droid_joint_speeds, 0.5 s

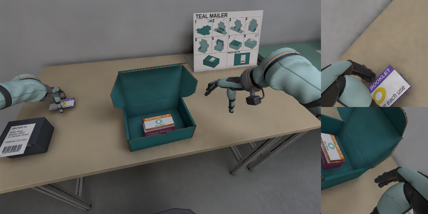R joints 22 75 -2 127 99 -87 45, 430 -300 163, 0 0 -100, 90 43 0, 81, tips 13 -11 103, 18 89 104, 3 90 105. L joints 84 51 -98 61 84 -39 60, 680 296 17, 0 0 -100, -100 -8 0, 78, tips 13 6 105, 18 -85 105, 3 -84 105. Torso joints 253. Base. Head -13 42. Camera 134 -20 527, 64 -17 -75, -22 -97 3

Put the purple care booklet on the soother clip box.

[0.00, 0.00, 0.00, 0.00, 0.00, 0.00, 0.00, 0.00, 0.000, 0.000, 0.000, 0.000, 0.000, 0.000, 0.000, 0.000, 0.000, 0.00, 0.00, 0.00, 0.01, -0.01, 0.00, 0.01, 0.13, 0.000, -0.010, 0.000, 0.000, 0.011, -0.001, 0.000, 0.010, 0.000, 0.000, 0.000, 0.000, 0.000, 0.00, 0.00]
